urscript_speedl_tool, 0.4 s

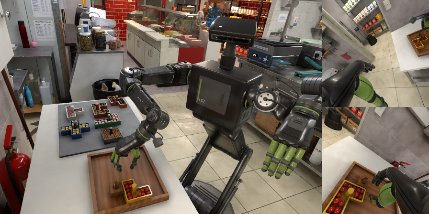R -91 572 596, -4 100 -2, -97 -5 -23, 29, tips 15 24 124, 24 69 125, 7 69 125, -10 40 66, -22 39 60. L 344 380 455, 0 100 0, 70 0 71, 96, tips 15 12 123, 21 -106 124, 4 -106 125, -13 -107 122, -28 -104 102. Base. Camera 684, 3 46 89, 100 -7 0

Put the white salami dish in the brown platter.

speedl(in_tool([-0.257, 0.113, 0.000, 0.03, 0.00, 0.05]), a=5) # right
rq_move(177) # right
set_thumb([0.000, 0.000, 0.000]) # right
set_index([0.000, 0.000, 0.000]) # right
set_middle([0.000, 0.000, 0.000]) # right
set_ring([0.000, 0.000, 0.000]) # right
set_little([0.000, 0.000, 0.000]) # right
speedl(in_tool([0.001, 0.000, -0.001, 0.00, 0.00, 0.00]), a=5) # left
rq_move(0) # left
set_thumb([0.000, 0.000, 0.000]) # left
set_index([0.000, 0.000, 0.000]) # left
set_middle([0.000, 0.000, 0.000]) # left
set_ring([0.000, 0.000, 0.000]) # left
set_little([0.000, 0.000, 0.000]) # left
set_base([0.000, 0.000, 0.000])
